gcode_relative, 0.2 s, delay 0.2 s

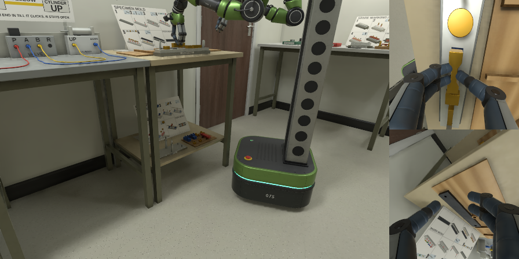R 455 -250 993, 49 -4 -87, -43 85 -29, 45, tips 0 -31 146, 12 30 147, -12 31 147. L 578 177 917, -6 4 -100, 83 -56 -7, 5, tips 0 11 145, 12 -11 146, -12 -11 146. Base. Camera 97 1440 974, 27 -88 -39, -96 -30 1

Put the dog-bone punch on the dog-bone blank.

T1 G91 G1 X0.0 Y0.0 Z0.0 A0.0 B0.0 C0.0 S44.9
T2 G91 G1 X0.6 Y-0.2 Z-3.4 A-0.7 B-0.1 C0.0 S0.0
